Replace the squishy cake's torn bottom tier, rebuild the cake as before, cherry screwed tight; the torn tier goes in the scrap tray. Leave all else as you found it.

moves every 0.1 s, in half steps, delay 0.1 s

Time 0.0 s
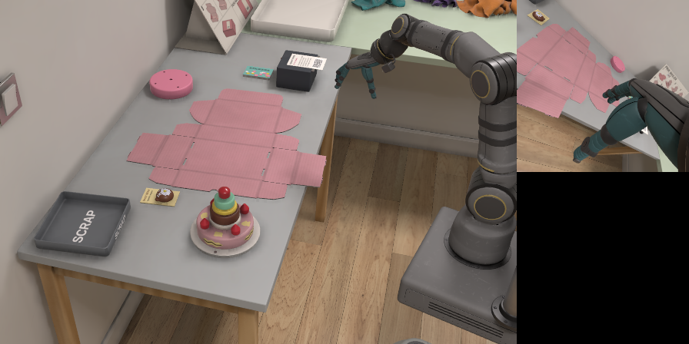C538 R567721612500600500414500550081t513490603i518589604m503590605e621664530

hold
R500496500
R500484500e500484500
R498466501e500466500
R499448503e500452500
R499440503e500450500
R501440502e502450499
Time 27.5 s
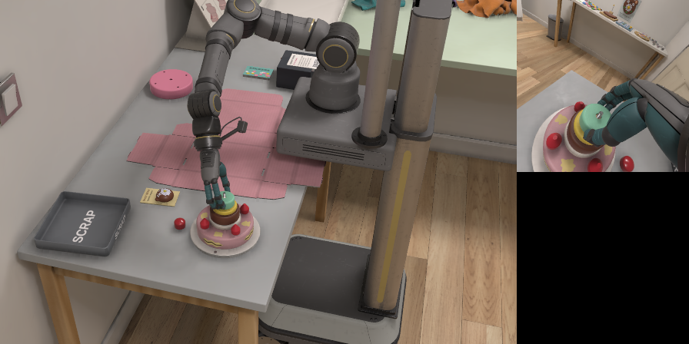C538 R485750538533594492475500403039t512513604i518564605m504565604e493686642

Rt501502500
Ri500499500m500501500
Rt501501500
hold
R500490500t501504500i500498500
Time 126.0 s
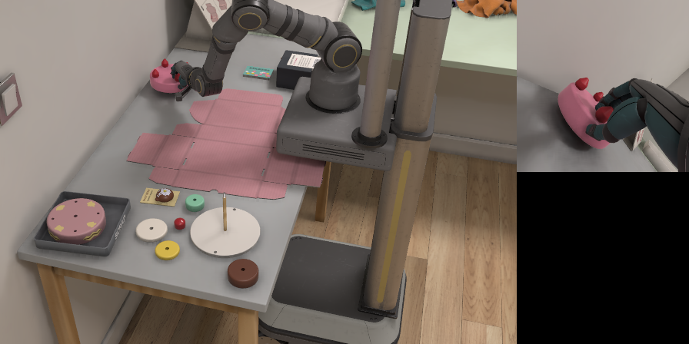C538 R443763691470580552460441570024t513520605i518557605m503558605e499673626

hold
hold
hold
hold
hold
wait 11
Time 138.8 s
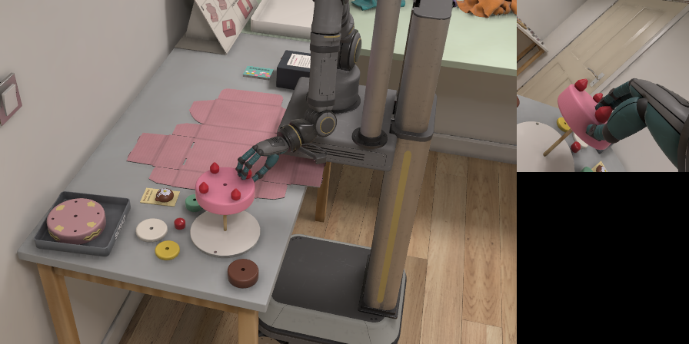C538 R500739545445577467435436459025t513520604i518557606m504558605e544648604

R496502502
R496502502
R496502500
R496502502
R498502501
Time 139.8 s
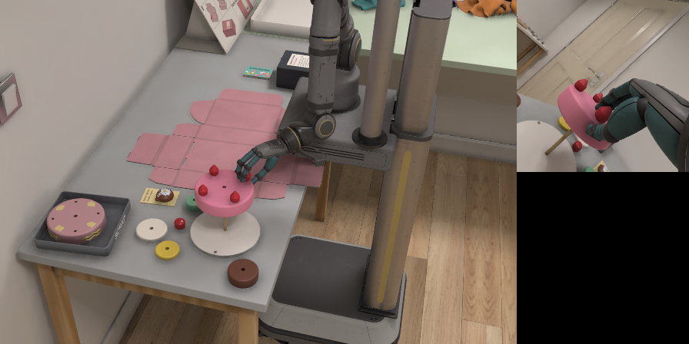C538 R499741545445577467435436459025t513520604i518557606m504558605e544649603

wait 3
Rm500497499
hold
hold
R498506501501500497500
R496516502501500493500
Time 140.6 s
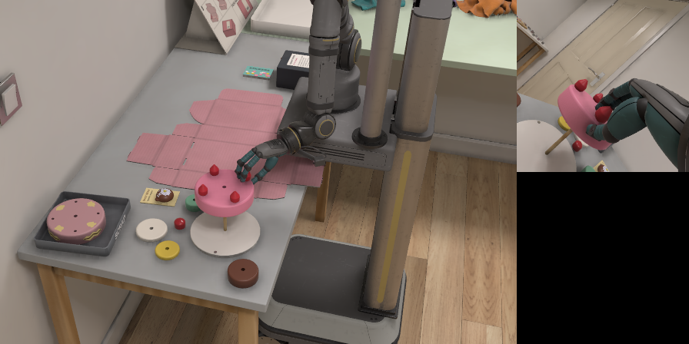C538 R499741545445577467435436459025t513520604i518557606m504558605e544649603

R496528502
R496538502
R498544501
R498546501
R499546503
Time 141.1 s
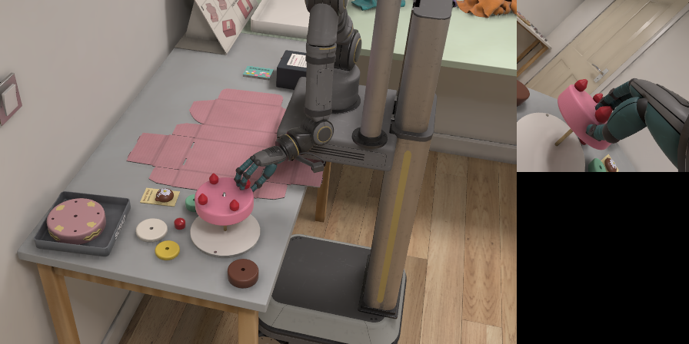C538 R499749545447579468433438459024t513520604i518557606m504558605e541654597

R499546503m500498499
R499546503
R499548503
R499544503
R500540504499500503500
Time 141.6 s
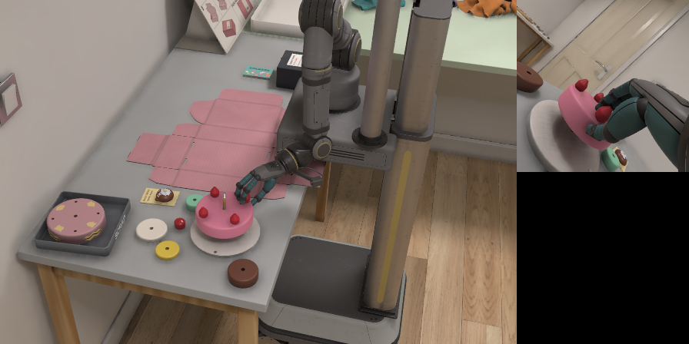C538 R499759545447579468433438459024t513520604i518557606m504558605e538663589

R502530504
R502522504
R501512502
R498504501
hold
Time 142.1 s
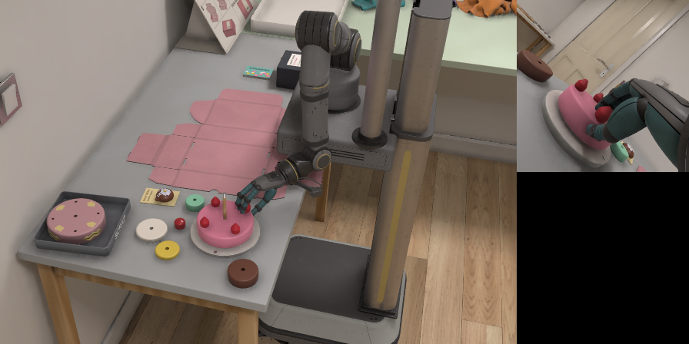C538 R499765545446578468434437459025t513520604i518557606m504558605e537668585

hold
hold
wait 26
Rt499505499
hold
Ri500497499
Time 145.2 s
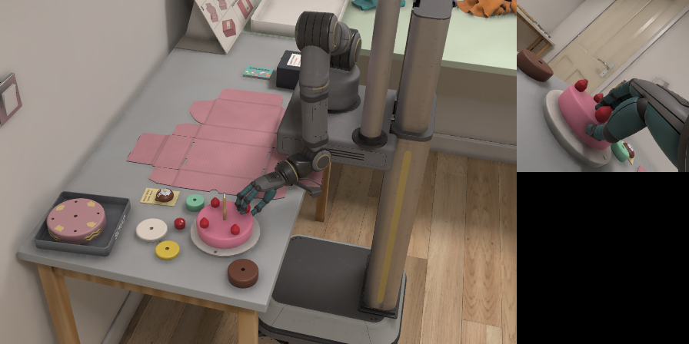C538 R499765545447578468434437459024t512520604i518557606m504558605e537668585

hold
Rt500505499
R499500503t500502500i500499500m500499500
R499502503t501500500i500501500m500500501
Rt500499500m500501500
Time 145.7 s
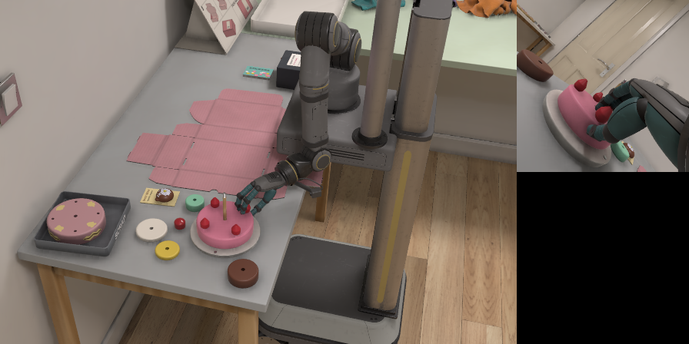C538 R499766545447578468434438459025t512520604i518557605m503558605e537668585

Rt500499500i500502500m500502500
R499484503t500498500i500503500m500503499
R499460503t500497500i500503500m500503500
R498428501500496496500t500495500i500505500m500504500
R496398500503488488500t500490500i500510500m500509500
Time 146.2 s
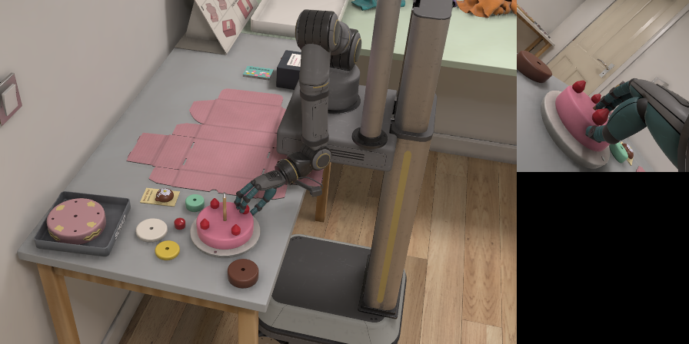C538 R499762545447578468434437459031t512517605i518560605m503562605e538663589

R482388500506480477500t500486500i500515500m500514500
R457400499510476471500t501483500i500518500m500518500
R424430495511474468500t501483500i500518500m500519500
R393462490511474468500t501485499m500515500
R373486491511474468500i500508499
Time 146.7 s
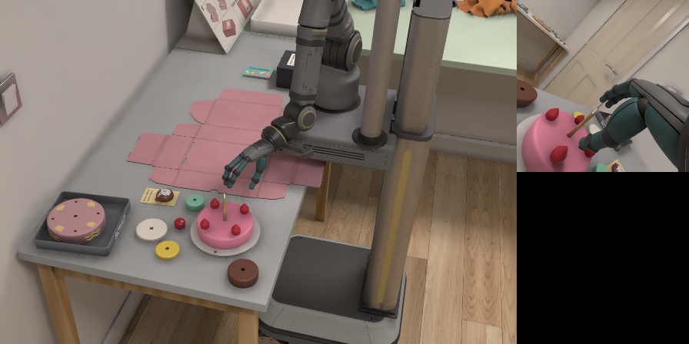C538 R491742544468588465431453445074t513496605i518583606m503583606e539645612

R364498491511474468500t500495499i500504499
R375504494512476470500
R395510495510480475500
R418514496507482479500
R430520494506484481500
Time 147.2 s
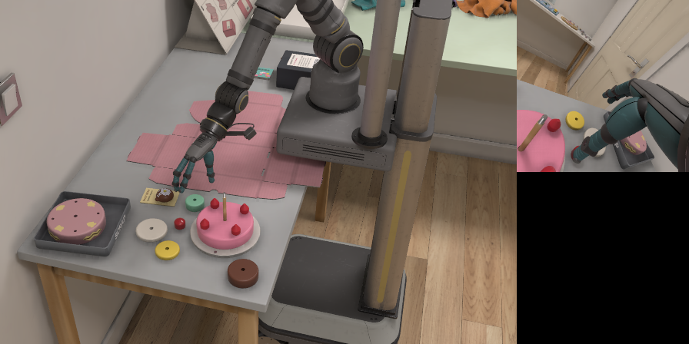C538 R466743541495595471434474429081t513489603i518589604m503589606e518653621

R428532495505484482500
R424550495506484479500e373668591
R424570495505482478500e399688554
R426586494507478472500e433688499
R435594494507476472500e465670459
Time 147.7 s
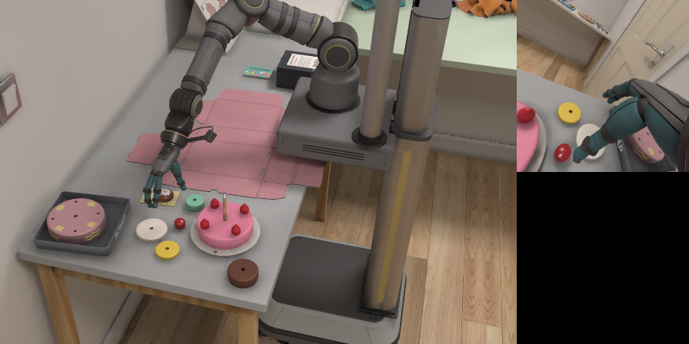C538 R450753540513596477441489420081t513489603i518589604m503589606e493688636

R447584497506480477500
R466562499506486484500
R483532502
hold
hold
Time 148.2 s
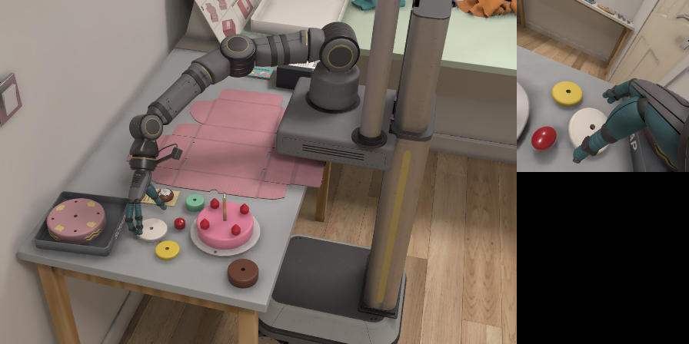C538 R441768539530594483450500413081t513489603i518589604m503589606e491706626

hold
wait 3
R502498499
hold
hold
hold
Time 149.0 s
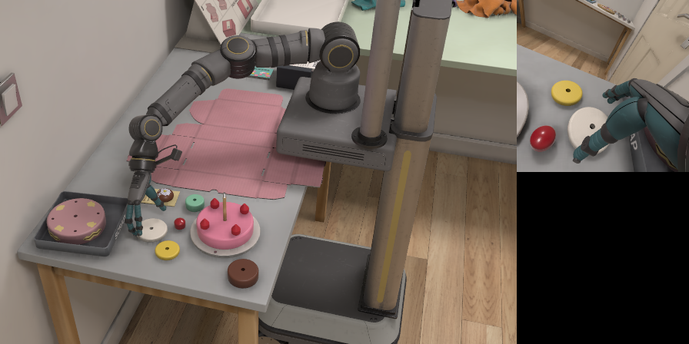C538 R441768539529594483450500413081t513489603i518589604m503589606e491706626

R498510505
R498522505
R498532505
R499532503t500504501i500497501m500498500
R499524503t500507501i500495501m500495500
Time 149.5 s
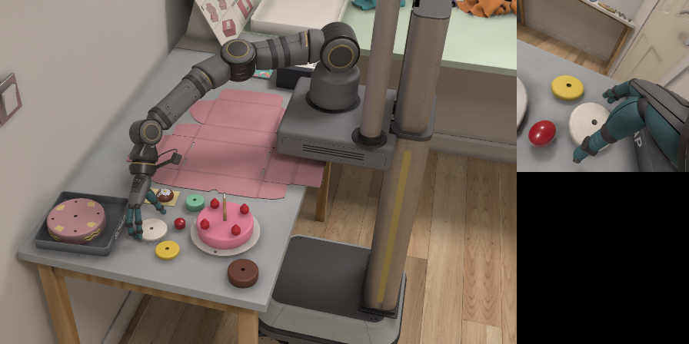C538 R441773539530594483450500413081t513490603i518589604m503589606e492709625

R501516502t500506501
Ri500495500m500496500
Ri500496500m500496500
Rt500502500m500495500
Rt500501500i500499500
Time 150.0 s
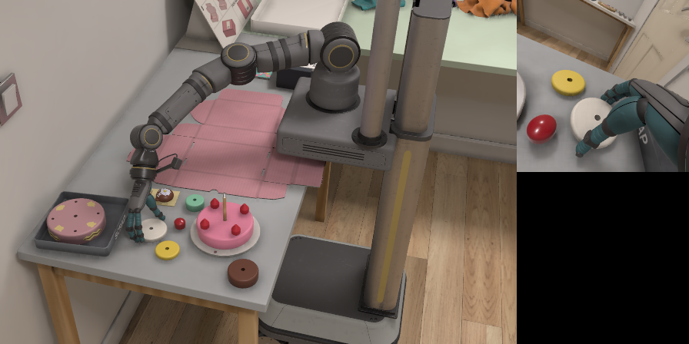C538 R441775539529594483450500413075t513496605i518581605m504584605e492710624

Rt500501500i500497500m500499500
R501496502t500504501i500494501m500499501
R501474502t500505502
R501446502500496500500t500507501i500494500m500497500
R501410502500494500500t500506501i500496500
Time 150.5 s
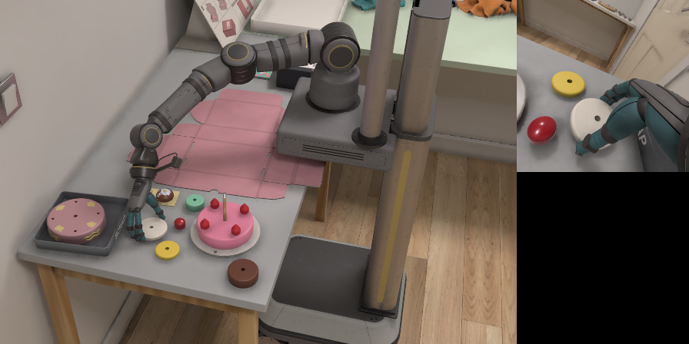C538 R441771539529594483451500413071t513497605i518579606m504582606e492708625

R501384502500490500500t500504500
R501370502499488498500t500502500e500448500
R503366501499488498500e502454495
R514374502499488498500
R534386501500486500500t500503500
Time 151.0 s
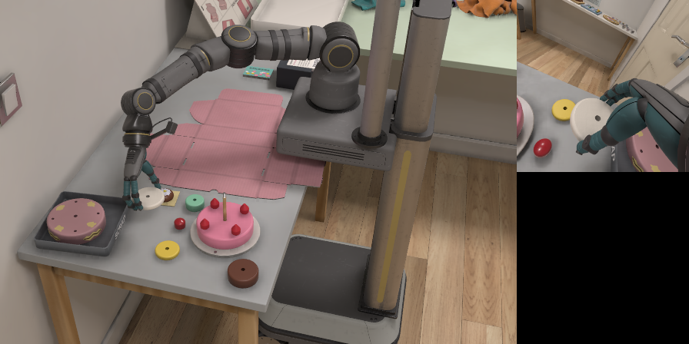C538 R442744539531594485458500409070t513497605i518578605m504580605e492697626

R571422499500486500500i499497500
R604460498500486500500t501503500
R627490500500488500500m500499500
R632502502499488498500
R631514500499488498500e511466546
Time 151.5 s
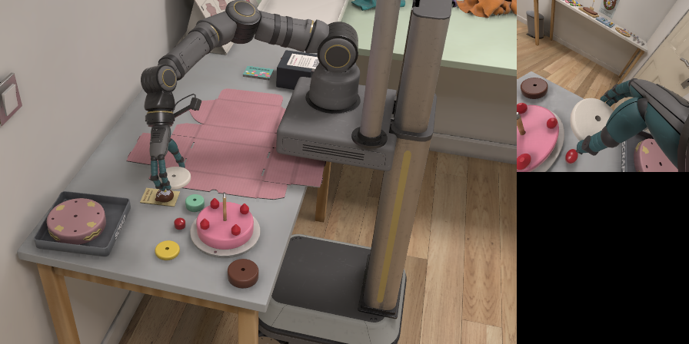C538 R463734539532594489467500406069t513498605i517578605m504580605e494684638

R624524499499488498500t500504500i500496500m500499500e510476533
R605528500499490498500e508484521
R579526502500492500500e505488511
R546516502e504492503
hold
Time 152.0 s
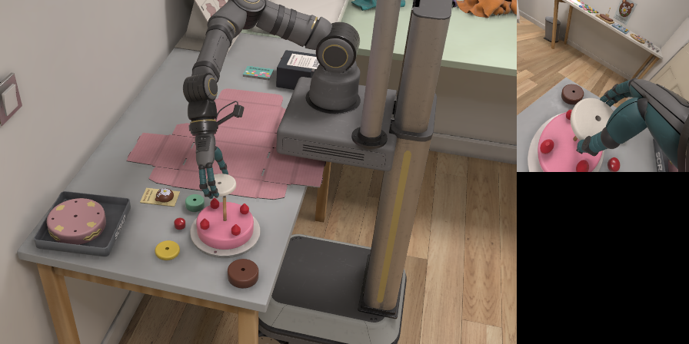C538 R485740539532594491474500403067t513498604i518577605m504579605e495680643

hold
hold
R502506499502498504500
R504514498502498508500
R504522498
R502524499
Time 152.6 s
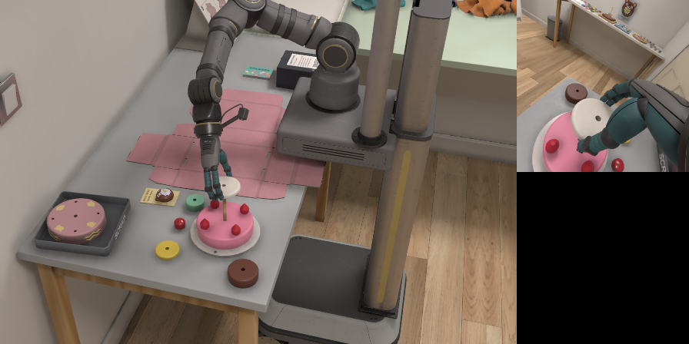C538 R486742538530595492475500403067t513499604i518577605m504579605e496679641

R499526503
R499524503
R499516503t499505501i500495501m500497500
hold
hold
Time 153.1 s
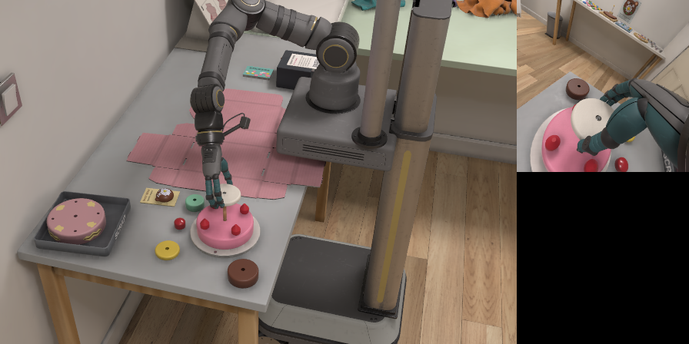C538 R486747538529595492475500403066t513499604i518576605m504578605e495680641

hold
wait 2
R498502501
hold
R500502500
hold
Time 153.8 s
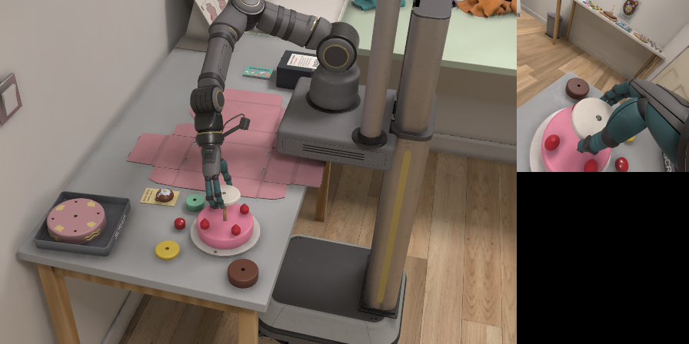C538 R485747538529595492475500403064t512499605i518575606m504577605e495681641

R503498501
R503498501
hold
R502498504
Rt501503500i500497500
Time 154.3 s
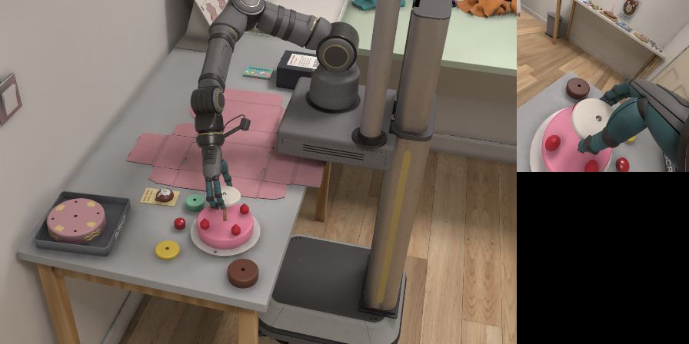C538 R486747538529595492475500403064t512500605i518575606m504576605e495680640

R500498504
R500500504
R498500505
hold
R497500504
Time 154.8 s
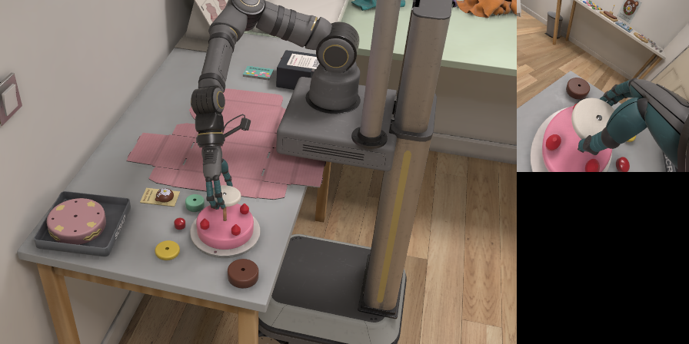C538 R486747538529595492475500403063t512500604i518576605m504577605e495680641

R496498502
R498498501
R501498502
R503498501
hold
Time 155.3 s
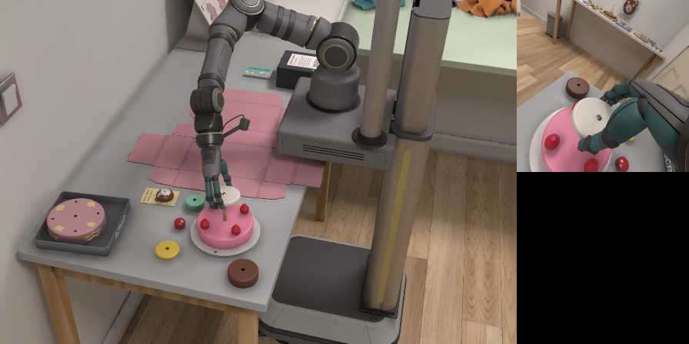C538 R486747538529595492475500403063t513500604i518575605m504576605e495680641

hold
R501518502
R501536502
R501556502
R499560503
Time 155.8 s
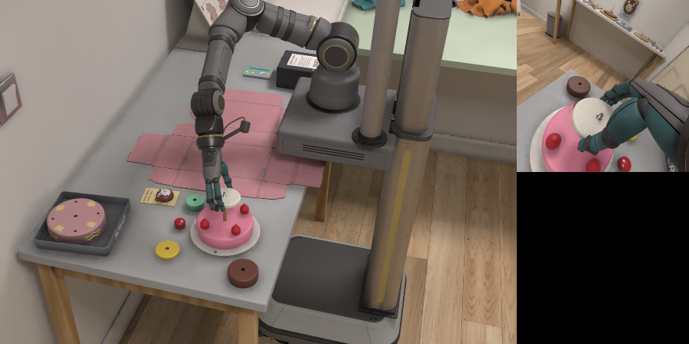C538 R486751538529595492475500403063t513500604i518575605m504576605e494682640

R499556503
R501548502
R501534502
R499522503i500498500
R499510503t500501500i500499500
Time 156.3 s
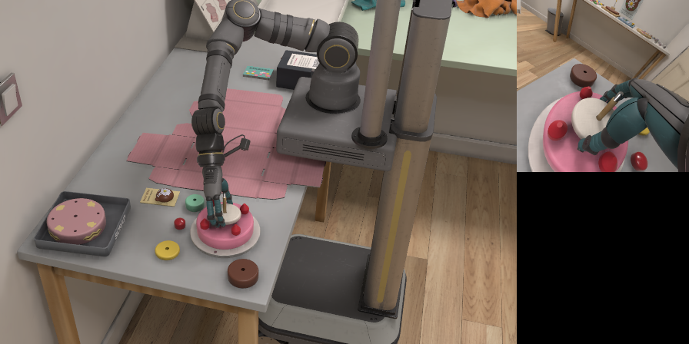C538 R486763538529595492475500403063t513500604i518575605m504576605e493687638

Rt500499500i500501500m500501500
Rt500498500i500501500m500502500
Rt500498500i500502500m500503500
Rt500497500i500503500m500504500
Rt500495500i500507500m500508500
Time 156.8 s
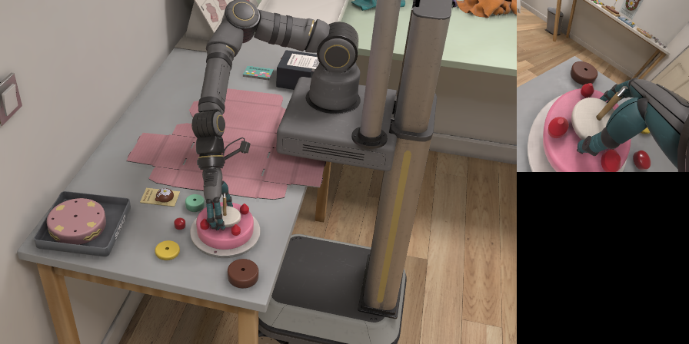C538 R486763538529595492475500403067t513498604i518577605m504578605e493687638

Rt500493499i500510499m499512500
Rm499513500
Rm499510500
Rt500499500m499506500
hold
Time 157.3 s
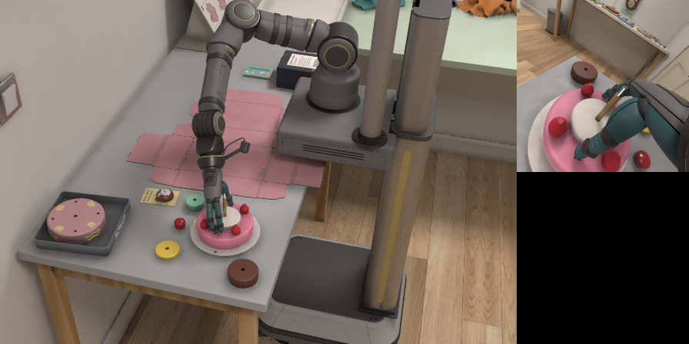C538 R486763538529595492475500403081t512491603i518587605m503592605e493687638

Rm499500500
R501494502m500499500
R500472500m500497500
R501444497500498500500m500496500e505482506
R504410489500494500500m500496500e507476505
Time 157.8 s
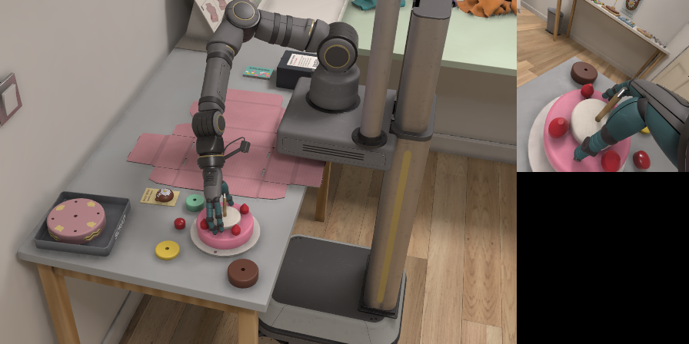C538 R486761538529595492475500403081t512491604i518588605m503592605e493685638

R508390480501490497500t500501500i500499500m500496500e508476498
R515390457501486497500t500503501i499497501m500498500e507480472
R521408434501484497500t500501500i500499500m500498500
R530446407499484498500
R537484393498486496500
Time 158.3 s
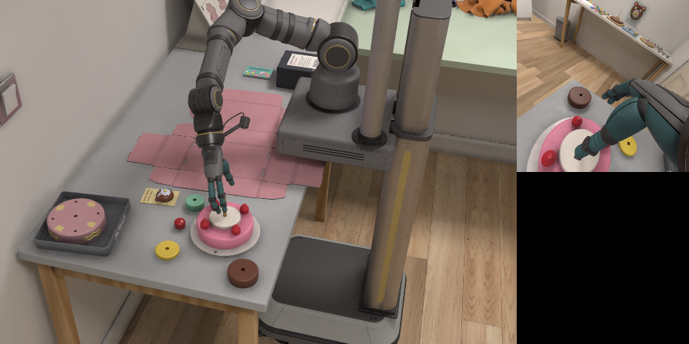C538 R488740529531595496484501401081t513493604i518586605m503588605e495682630

R535536398498486496500i500499501
R529574414499486498500
R521604434499486498500
R518610445499486498500i500501500
R513598458499488498500
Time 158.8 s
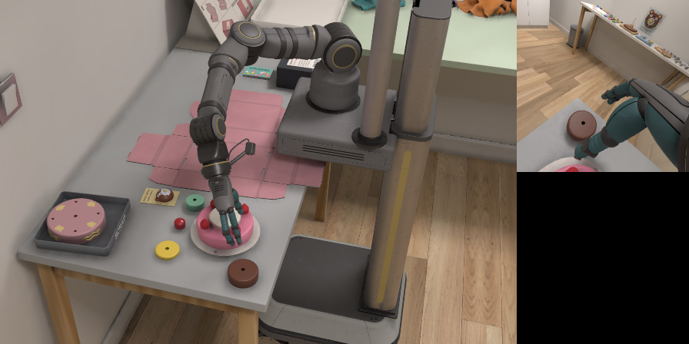C538 R495751509534594499495501400081t512492604i518585606m503587605e497696609

R510576471498492501500
R506544486498496501500
hold
R500502500
hold
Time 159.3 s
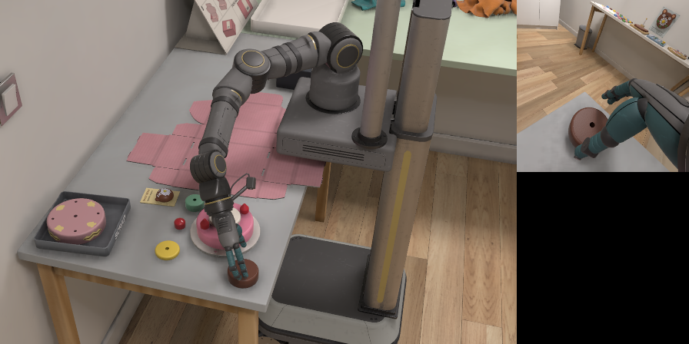C538 R497764504534594500500500400081t512492604i518586605m503587605e500704603

hold
R500514500
R499528498
R499540498
R498538501t500505501i500499500m500496500e505530493
R501528502t500508501i500493500m500494500e504524494
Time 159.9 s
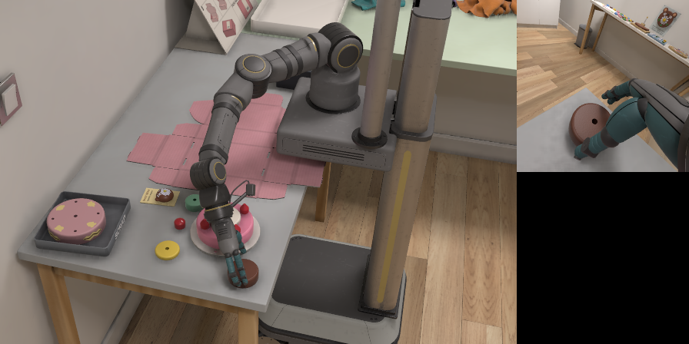C538 R497770503534594500500500400081t513493604i518586605m503586605e501707602

R501518502i500492500e503516496
Rt500505500m500494500e502508499
hold
Rt500502500i500501500m500499500
Rt500506501i500498501m500499501
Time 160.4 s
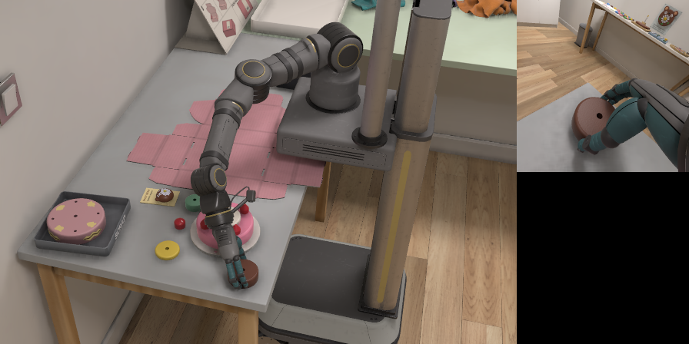C538 R497773503534594500500500400066t513500604i518579605m503579605e501710602

Rt500509501i499496501m500498500
R499494503t500507501i500496501m500498500
R498478505i500495500m500497500
R496456511500502500500t500503500i500497500m500498500
R494426521500508500500
R491404531500512500500t500502500m500499500
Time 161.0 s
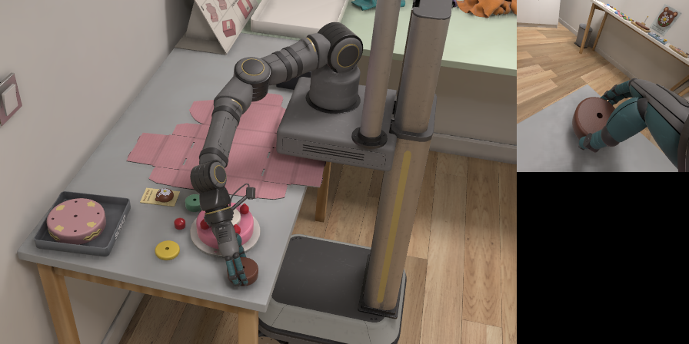C538 R497768504534594500500500400063t513502605i518578606m503578605e499705604

R489392537500514500500
R487390542499514498500
R486390545499514498500
R484394550500514500500i500499500e494432561
R480418568500514500500
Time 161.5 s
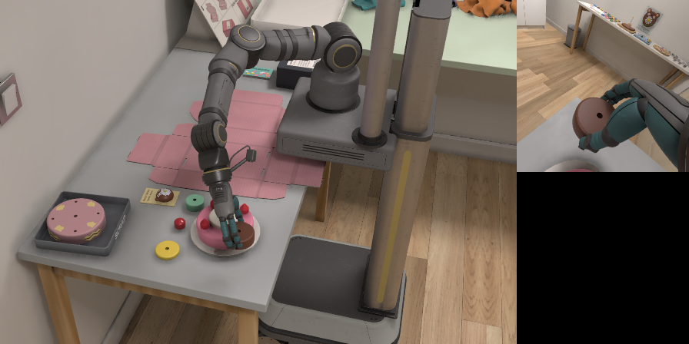C538 R494745512534594496488500401063t512502605i518578606m503578605e496687618

R472450589500514500500
R467480605501514497500
R467496605501514497500
R472508589502512499500
R480512568500508500500
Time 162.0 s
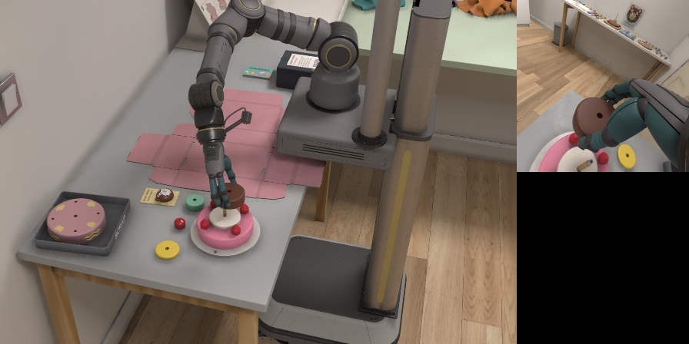C538 R488737532533594492477500403063t512503605i518578606m503578605e495679638

R488510539500504500500
hold
hold
hold
hold
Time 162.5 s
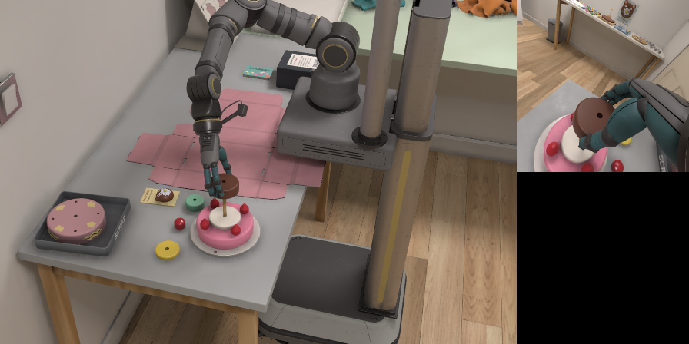C538 R486738538533594491474500403062t512503605i518578606m503578605e496679642

R502506504t501501500
R502514504
R500522504
R499522503t500502500
R499522503
R501520502
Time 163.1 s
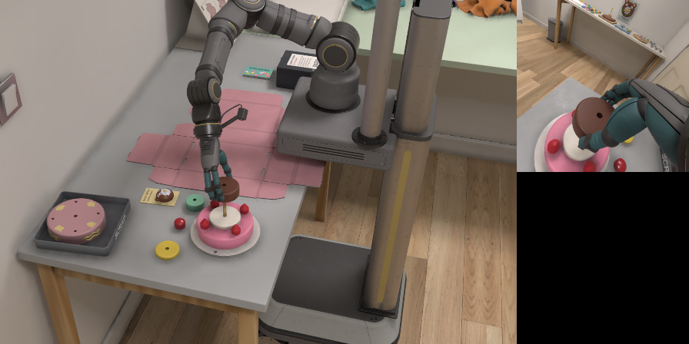C538 R486742539533594491474500403062t513503605i518578606m503578605e495680642

R501514502i500498500
R501506502m500499500
hold
hold
R499522503t499502500
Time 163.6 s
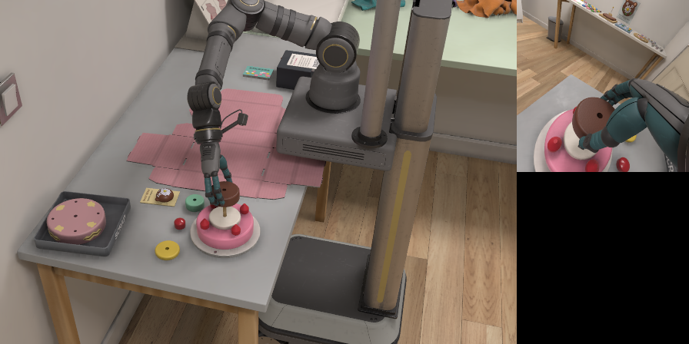C538 R486745539533594491475500403062t513503605i518577605m503577605e495681642

R501544502m500499500e492524497
R501562502e490532494
R501562502e490532494
R499548503
R499530503
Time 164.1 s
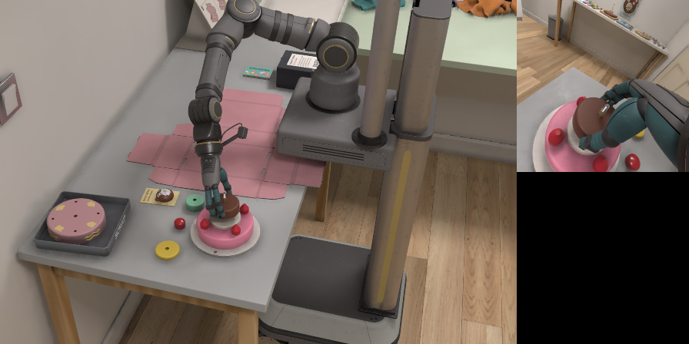C538 R486756539533594491475500403062t512503605i518577605m503577605e493687640

R499514503t500501500i500499500
R501506502t500499500i500501500m500501500
Rt500498500i500502500m500502500
Rt500498500i500503500m500503500
Rt500497500i500503500m500503500
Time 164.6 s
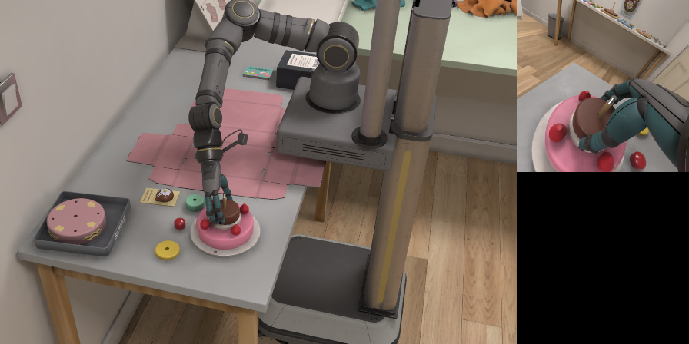C538 R486758539533594491475500403066t512501605i518579605m503579605e493688640

R499498503t500494500i500506500m500506500
Rt500494500
Rm500504500
Rt501498500
R501486502
R501464502
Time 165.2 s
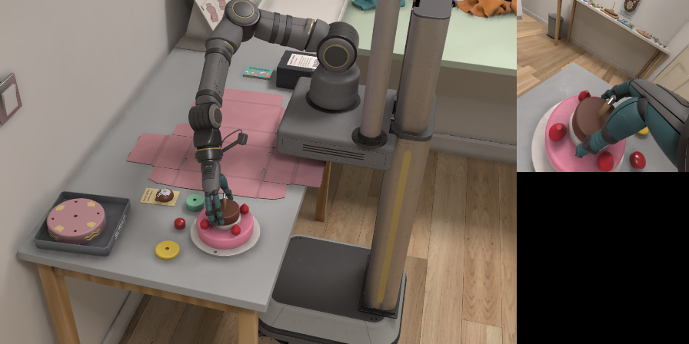C538 R486758539533594491475500403078t512494605i518585605m503585605e493688640

R489448496500502500500
R469446486500506500500
R439464472500512500500t500504500i500496500m500496500
R416490461500516500500t500503501i500498501m500499500
R402518454500520500500t500501500i500499500m500498500
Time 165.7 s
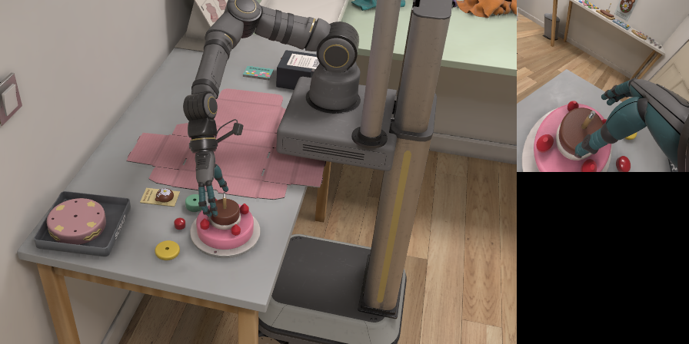C538 R479749535533594490470500405074t513496605i518583606m503583605e493686636

R397534452500520500500
R405552455500522500500t500502500i500498500m500499500
R416572461499522503500
R434578470499520503500
R449570478499516503500t500500499i500504498m500498500
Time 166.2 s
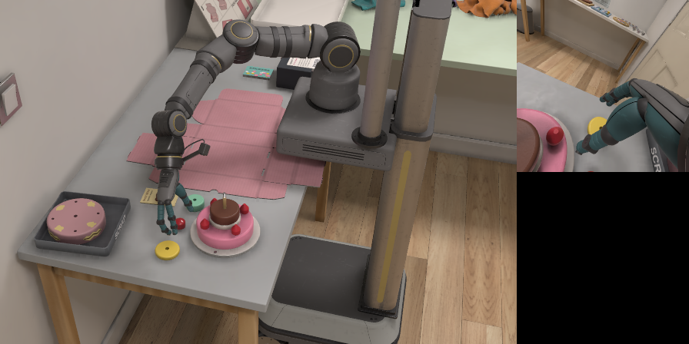C538 R458760525531594485456501410070t513498605i518578607m503582605e493699621

R469546486i500504498
R484524494499506503500i500504498
Ri500504498
Ri500504498
R501498502500500500500i500504498
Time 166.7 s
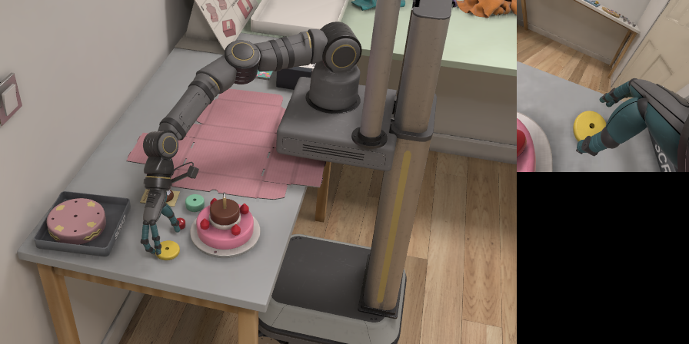C538 R452768523530594483450500413069t513498604i517579607m503580605e494704616

Rt500504501i500506499m500499500
Rt499500500i500507498m501500500
R500506500i500503498
R500518500t500498500i500499499m500501500
R500528500t500501500i500499500m499500500
